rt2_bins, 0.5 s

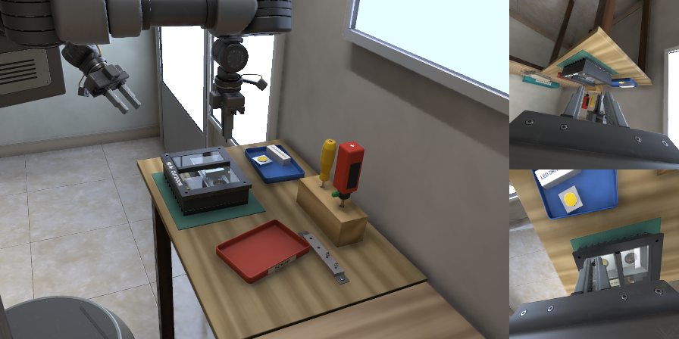R 515 -220 126, 0 0 -100, -36 -93 0, 8. L 381 28 149, 21 -79 -57, 97 26 0, 36. Base. Camera -219 -1026 658, 63 59 -50, 71 -70 6

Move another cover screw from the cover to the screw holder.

0 110 44 149 128 128 128 241 128 128 128 128 128 128 172 128 128 128
